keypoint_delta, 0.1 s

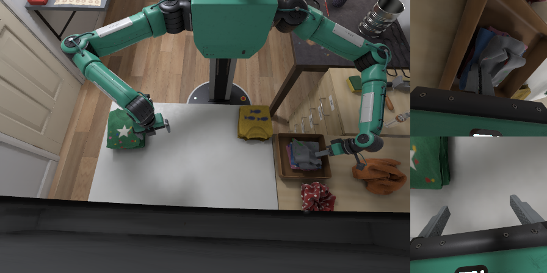R -226 789 332, -1 100 1, 96 1 27, 110. L 537 922 274, -48 88 2, -85 -47 -22, 3. Base. Camera 970, -1 93 37, 100 1 0

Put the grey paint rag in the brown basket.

R500500500500500500500500500 L507504499489492497495498502 B500500500
